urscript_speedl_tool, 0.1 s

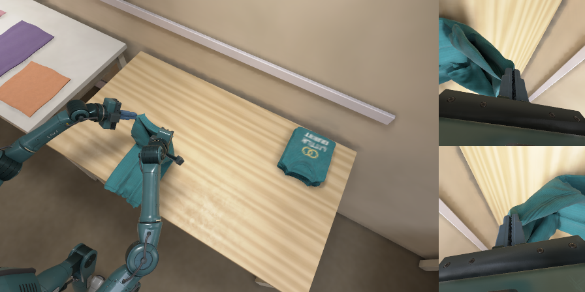R -174 858 485, 8 70 71, -34 69 -64, 3. L -326 849 577, 67 65 37, 34 -70 63, 3. Base. Camera 1844, 3 89 46, 100 -3 0

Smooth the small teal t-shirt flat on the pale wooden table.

speedl(in_tool([0.032, -0.006, 0.117, 0.28, 0.06, -0.11]), a=5) # right
rq_move(251) # right
speedl(in_tool([0.049, -0.001, 0.124, -0.23, 0.04, 0.13]), a=5) # left
rq_move(254) # left
set_base([0.000, 0.000, 0.00])
